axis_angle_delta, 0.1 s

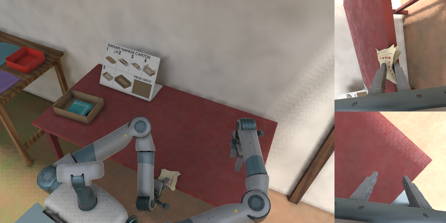R 668 -348 980, -1 0 -100, -79 -62 1, 71. L 473 -76 808, 83 11 -55, -54 -7 -84, 21. Base. Camera -229 -520 2158, 60 38 -70, 56 -83 2

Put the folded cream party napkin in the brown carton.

left position: -0.5 0.0 0.3; rotation: 0.18 -0.06 0.98 0.1; gripper: 1.6
base: 0.0 0.0 0.0
